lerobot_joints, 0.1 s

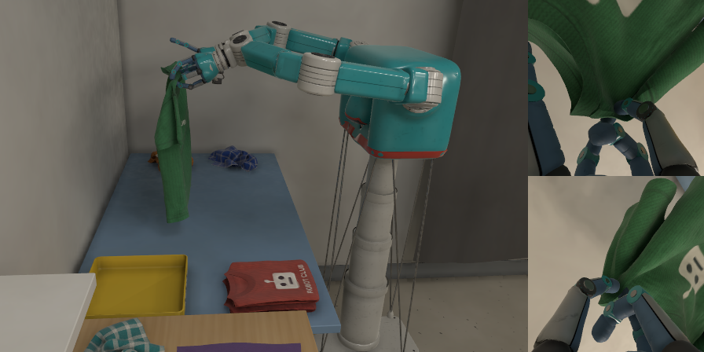R joints 96 39 -79 84 38 -67 -10, 685 -110 509, 91 -2 -42, 2 100 0, 0, tips 0 -4 120, -17 0 79, 0 10 124, -98 0 106. L joints 93 36 -73 79 -145 66 -106, 701 96 519, 91 -1 -40, -40 1 -91, 0, tips 0 6 122, 99 0 106, 0 -8 122, 17 0 79. Torso joints 583. Base. Camera 636 1449 786, -14 -91 -38, -99 13 4
{"right_j1.pos": 95.7, "right_j2.pos": 39.3, "right_j3.pos": -78.6, "right_j4.pos": 84.4, "right_j5.pos": 38.1, "right_j6.pos": -67.0, "right_j7.pos": -9.5, "right_grip.pos": 0, "right_thumb_x.pos": 0.0, "right_thumb_y.pos": -3.7, "right_thumb_z.pos": 120.1, "right_index_x.pos": -17.3, "right_index_y.pos": 0.0, "right_index_z.pos": 78.9, "right_middle_x.pos": 0.0, "right_middle_y.pos": 9.8, "right_middle_z.pos": 123.6, "right_ring_x.pos": -98.0, "right_ring_y.pos": 0.0, "right_ring_z.pos": 106.4, "left_j1.pos": 93.1, "left_j2.pos": 35.9, "left_j3.pos": -73.0, "left_j4.pos": 79.0, "left_j5.pos": -144.5, "left_j6.pos": 65.8, "left_j7.pos": -105.6, "left_grip.pos": 0, "left_thumb_x.pos": 0.0, "left_thumb_y.pos": 6.2, "left_thumb_z.pos": 121.7, "left_index_x.pos": 98.5, "left_index_y.pos": 0.0, "left_index_z.pos": 105.9, "left_middle_x.pos": 0.0, "left_middle_y.pos": -7.6, "left_middle_z.pos": 122.0, "left_ring_x.pos": 17.1, "left_ring_y.pos": 0.0, "left_ring_z.pos": 78.9, "t1.pos": 583.2, "forward.pos": 0.0, "left.pos": 0.0, "turn_left.pos": 0.0}

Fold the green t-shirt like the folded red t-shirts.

{"right_j1.pos": 94.9, "right_j2.pos": 36.7, "right_j3.pos": -80.8, "right_j4.pos": 77.0, "right_j5.pos": 33.8, "right_j6.pos": -60.8, "right_j7.pos": -8.3, "right_grip.pos": 0, "right_thumb_x.pos": 0.0, "right_thumb_y.pos": 1.7, "right_thumb_z.pos": 116.7, "right_index_x.pos": -17.3, "right_index_y.pos": 0.0, "right_index_z.pos": 79.5, "right_middle_x.pos": 0.0, "right_middle_y.pos": 2.4, "right_middle_z.pos": 120.0, "right_ring_x.pos": -97.8, "right_ring_y.pos": 0.0, "right_ring_z.pos": 106.4, "left_j1.pos": 92.1, "left_j2.pos": 32.8, "left_j3.pos": -74.0, "left_j4.pos": 72.0, "left_j5.pos": -148.8, "left_j6.pos": 59.8, "left_j7.pos": -105.2, "left_grip.pos": 0, "left_thumb_x.pos": 0.0, "left_thumb_y.pos": 1.6, "left_thumb_z.pos": 119.6, "left_index_x.pos": 97.9, "left_index_y.pos": 0.0, "left_index_z.pos": 105.7, "left_middle_x.pos": 0.0, "left_middle_y.pos": 0.9, "left_middle_z.pos": 117.1, "left_ring_x.pos": 17.1, "left_ring_y.pos": 0.0, "left_ring_z.pos": 79.5, "t1.pos": 582.0, "forward.pos": -0.1, "left.pos": 0.0, "turn_left.pos": 0.0}
